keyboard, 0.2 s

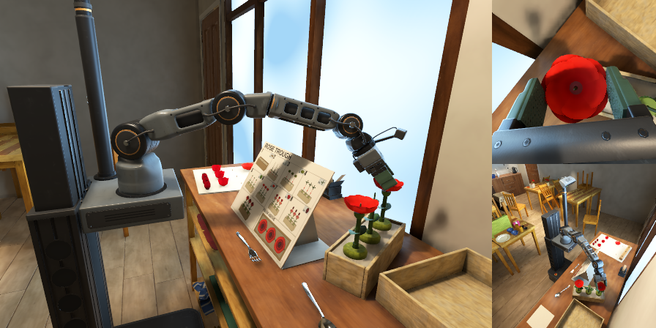R 404 272 770, 61 76 -22, -35 0 -94, 73. Base. Camera 500, 0 28 96, 100 0 0

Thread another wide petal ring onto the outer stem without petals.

> z17
